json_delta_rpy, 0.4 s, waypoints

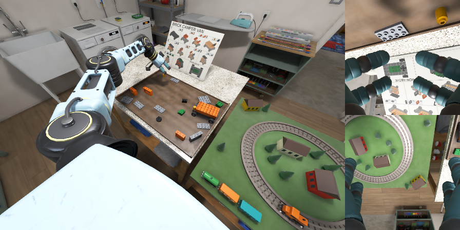R 546 -165 1301, 0 0 -100, 0 100 0, 112, tips 19 -66 131, 19 66 131, -19 66 131, -19 -66 131. L 631 533 973, 55 -25 -79, 41 91 -1, 26, tips 19 21 109, 19 -21 109, -19 -21 109, -19 21 109. Base. Head 40 53. Camera 111 50 1408, 46 39 -80, 64 -76 0

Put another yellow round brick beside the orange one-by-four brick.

{"right": {"position": {"x": -0.1, "y": -0.1, "z": 0.2}, "index": {"index_x": 0.0, "index_y": -0.1, "index_z": 0.0}, "middle": {"middle_x": 0.0, "middle_y": -0.1, "middle_z": 0.0}}, "left": {"position": {"x": 35.4, "y": 57.0, "z": -29.0}, "rotation": {"roll": -1.6, "pitch": -4.6, "yaw": 38.4}, "thumb": {"thumb_x": 0.0, "thumb_y": 0.0, "thumb_z": 0.1}, "index": {"index_x": 0.0, "index_y": -0.2, "index_z": 0.2}, "middle": {"middle_x": 0.0, "middle_y": 0.3, "middle_z": -0.4}, "ring": {"ring_x": 0.0, "ring_y": -0.5, "ring_z": -0.4}}, "base": {"forward": 0.1, "left": 0.0, "turn_left": 0.0}}
